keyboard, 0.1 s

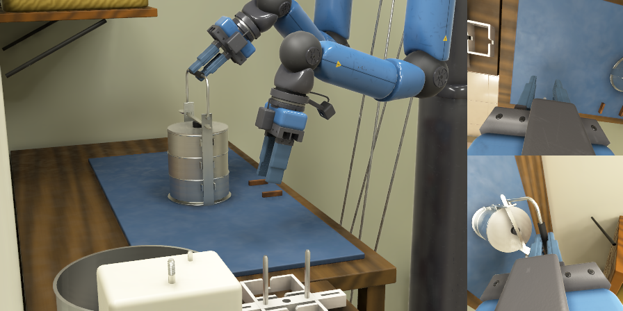R -78 232 1576, -74 64 -23, -61 -77 -20, 13. L 61 378 1294, -25 97 -8, -30 0 95, 36. Base. Camera 523, 0 26 97, 100 1 0

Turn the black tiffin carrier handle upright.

R> z19
